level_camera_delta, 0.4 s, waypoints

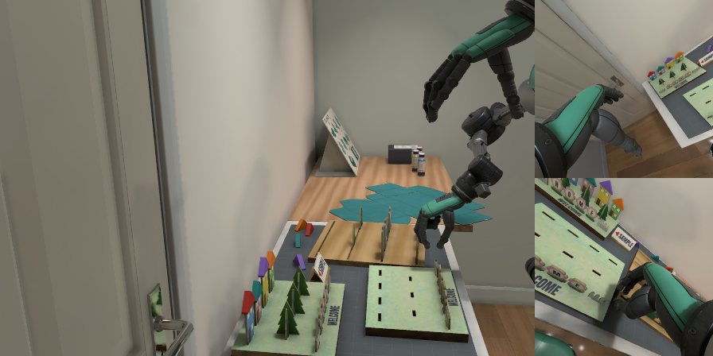R 401 521 1272, -6 100 0, -98 -6 20, 16, tips 15 32 124, 23 62 126, 7 62 126, -10 40 66, -21 39 59. L 296 115 778, 0 100 0, 98 0 -19, 96, tips 15 12 123, 21 -106 124, 4 -106 125, -13 -107 122, -28 -104 102. Base. Camera 621, -1 25 97, 100 4 0

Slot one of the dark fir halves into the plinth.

R500486635500509495499t500500500i500500500m500500500l500500501 L500500500 B500500500
